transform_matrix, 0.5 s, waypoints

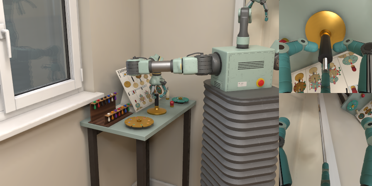R 206 -160 616, 42 0 -91, 65 70 30, 142, tips 0 -82 147, 71 41 147, -71 41 147. L 424 348 98, 0 0 -100, -71 70 0, 33, tips 0 24 132, 21 -12 133, -21 -12 133. Base. Camera -1546 959 729, 93 -24 -28, -25 -97 -2
right matrix: -0.632 0.651 0.420 0.206 0.717 0.697 -0.003 -0.160 -0.294 0.299 -0.908 0.616; gripper: 0.142; thumb: 0.000 -0.082 0.147; index: 0.071 0.041 0.147; middle: -0.071 0.041 0.147
left matrix: -0.701 -0.713 0.000 0.424 -0.713 0.701 -0.001 0.348 0.000 -0.001 -1.000 0.098; gripper: 0.033; thumb: 0.000 0.024 0.132; index: 0.021 -0.012 0.133; middle: -0.021 -0.012 0.133
base: 0.000 0.000 0.000

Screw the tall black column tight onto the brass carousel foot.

right matrix: -0.632 0.652 0.419 0.206 0.717 0.697 -0.002 -0.160 -0.294 0.300 -0.908 0.616
left matrix: -0.023 -1.000 -0.003 0.425 -1.000 0.023 -0.002 0.348 0.002 0.003 -1.000 0.098; gripper: 0.031; index: 0.021 -0.012 0.132; middle: -0.021 -0.012 0.132
